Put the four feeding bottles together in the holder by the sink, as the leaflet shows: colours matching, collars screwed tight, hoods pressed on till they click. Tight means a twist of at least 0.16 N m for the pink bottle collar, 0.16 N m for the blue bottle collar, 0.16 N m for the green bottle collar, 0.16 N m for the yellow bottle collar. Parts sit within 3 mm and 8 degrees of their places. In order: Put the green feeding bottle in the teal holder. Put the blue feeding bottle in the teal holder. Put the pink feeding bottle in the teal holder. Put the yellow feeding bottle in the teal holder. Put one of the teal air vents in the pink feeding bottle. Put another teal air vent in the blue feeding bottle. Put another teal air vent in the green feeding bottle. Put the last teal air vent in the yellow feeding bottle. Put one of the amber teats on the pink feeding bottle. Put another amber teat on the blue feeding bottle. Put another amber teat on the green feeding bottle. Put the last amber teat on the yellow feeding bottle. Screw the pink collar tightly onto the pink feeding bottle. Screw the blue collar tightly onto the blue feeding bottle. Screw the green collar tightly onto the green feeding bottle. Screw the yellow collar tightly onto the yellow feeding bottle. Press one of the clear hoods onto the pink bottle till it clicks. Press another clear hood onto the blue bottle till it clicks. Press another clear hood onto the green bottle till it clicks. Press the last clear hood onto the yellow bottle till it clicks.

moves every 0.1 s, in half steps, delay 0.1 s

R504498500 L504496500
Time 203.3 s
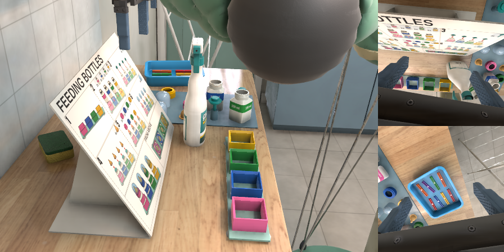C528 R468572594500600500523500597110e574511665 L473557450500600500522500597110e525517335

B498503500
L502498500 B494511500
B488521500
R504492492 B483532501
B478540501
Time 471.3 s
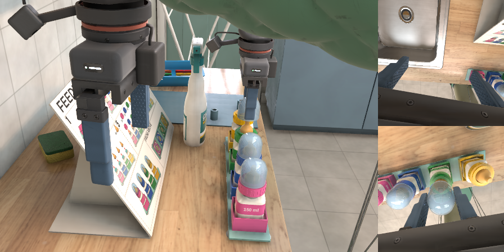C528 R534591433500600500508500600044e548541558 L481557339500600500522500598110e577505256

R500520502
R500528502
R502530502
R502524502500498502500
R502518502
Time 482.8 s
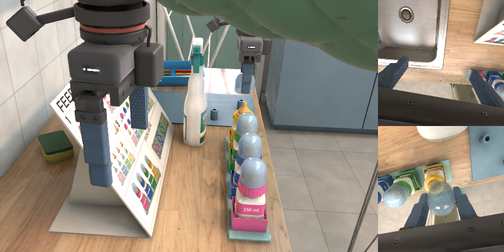C528 R536590456500600501508499600044e561538579 L481557339500600500522500598110e577505256

R504506494
hold
hold
R502508502
R500520504
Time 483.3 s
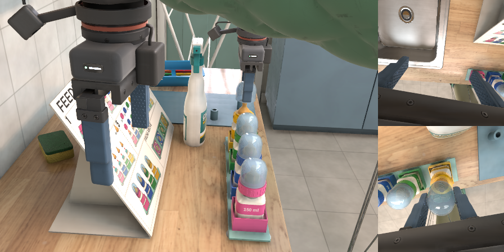C528 R536591455500600500508500600044e561539578 L481557339500600500522500598110e577505256

R500528504
R502532502
R504528502
R504520502
R502512502
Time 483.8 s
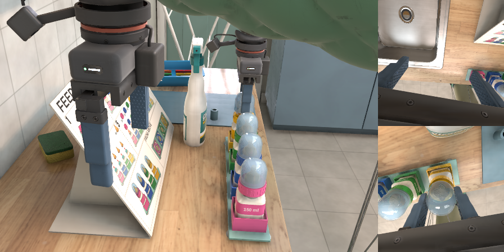C528 R536599455500600500508500600046e563543578 L481557339500600500522500598110e577505256

R502510502
R502512502
R502516502
R502522502
R500528502
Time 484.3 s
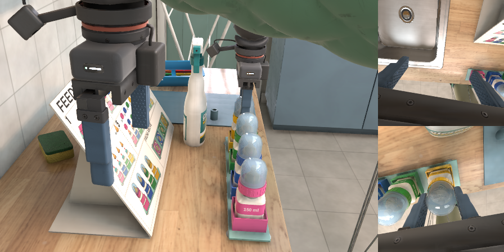C528 R536601455500600500508500600047e563544578 L482557339500600500522500598110e577505256

R500528502
R502524502
R502510502
R502498502500500500517
R502494500
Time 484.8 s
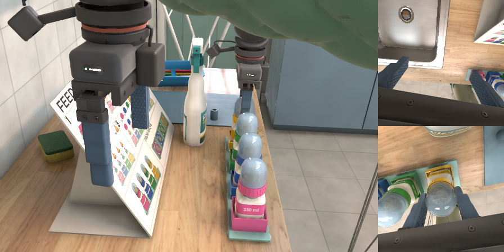C528 R536602455500600500508500600047e563544578 L481557339500600500522500598110e576505256

hold
hold
hold
hold
hold
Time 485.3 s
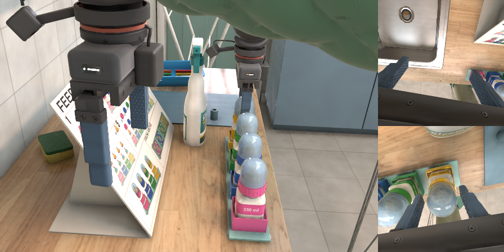C528 R536601455500600500508500600064e563544578 L481557339500600500522500598110e577505256

R502498502
hold
R502494502
R502474502
R504452502498500500526
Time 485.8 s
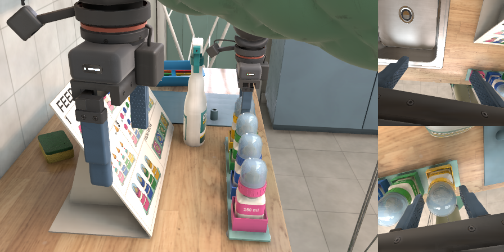C528 R535600455500600500508500600064e562543578 L481557339500600500522500598110e577505256

R504430504
R504416508
R508412526
R514426550
R518446572
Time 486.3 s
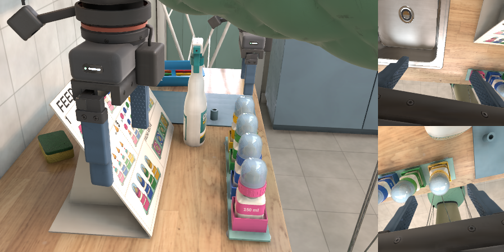C528 R537579461500600499508501600090e563532584 L481557339500600500522500598110e577505256

R522462588
R524474586
R522478580
R516482562
R512486546
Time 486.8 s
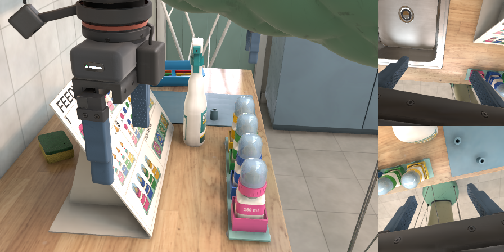C528 R541572480499600499508501600090e580525602 L482557340500600500522500598110e577505256

R508494524
R504498508
hold
hold
hold
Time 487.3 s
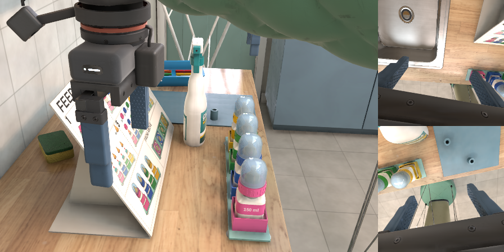C528 R542571484500600500508501600090e582524604 L481557339500600500522500598110e577505256

hold
hold
hold
hold
hold
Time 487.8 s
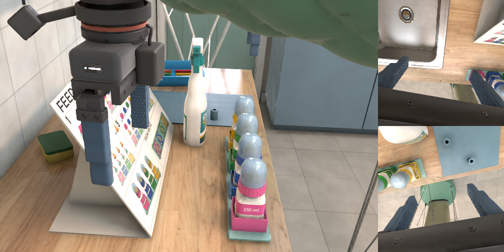C528 R542571485500600500508500600090e582524604 L481557339500600500522500598110e577505256

hold
hold
hold
hold
hold
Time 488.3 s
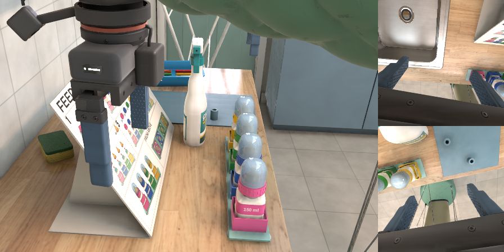C528 R542571485500600500508500600090e582524604 L481557339500600500522500598110e577505256

done
